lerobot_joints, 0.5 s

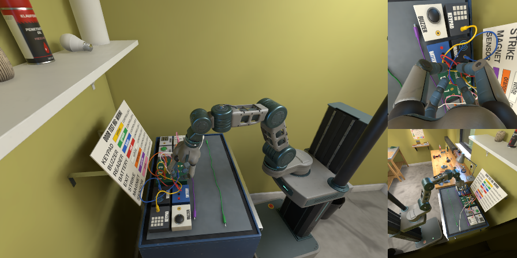R joints -7 0 19 75 13 67 57, 717 40 1113, 33 -5 -94, 41 -89 19, 33, tips 0 -27 158, 26 0 157, 0 26 157, -26 0 158. Torso joints 594. Base. Camera 771 561 1676, -19 -81 -55, -97 23 -1
{"j1.pos": -7.3, "j2.pos": 0.3, "j3.pos": 19.1, "j4.pos": 74.7, "j5.pos": 13.4, "j6.pos": 66.7, "j7.pos": 57.5, "grip.pos": 21, "thumb_x.pos": 0.0, "thumb_y.pos": -26.5, "thumb_z.pos": 157.8, "index_x.pos": 25.8, "index_y.pos": 0.0, "index_z.pos": 157.3, "middle_x.pos": 0.0, "middle_y.pos": 25.8, "middle_z.pos": 157.4, "ring_x.pos": -26.3, "ring_y.pos": 0.0, "ring_z.pos": 157.6, "t1.pos": 594.1, "forward.pos": 0.0, "left.pos": 0.0, "turn_left.pos": 0.0}

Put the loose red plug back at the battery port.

{"j1.pos": -6.6, "j2.pos": 0.4, "j3.pos": 21.8, "j4.pos": 71.9, "j5.pos": 13.0, "j6.pos": 66.8, "j7.pos": 52.8, "grip.pos": 21, "thumb_x.pos": 0.0, "thumb_y.pos": -26.9, "thumb_z.pos": 157.8, "index_x.pos": 26.2, "index_y.pos": 0.0, "index_z.pos": 157.1, "middle_x.pos": 0.0, "middle_y.pos": 26.9, "middle_z.pos": 157.7, "ring_x.pos": -26.3, "ring_y.pos": 0.0, "ring_z.pos": 157.3, "t1.pos": 594.1, "forward.pos": 0.0, "left.pos": 0.0, "turn_left.pos": 0.0}
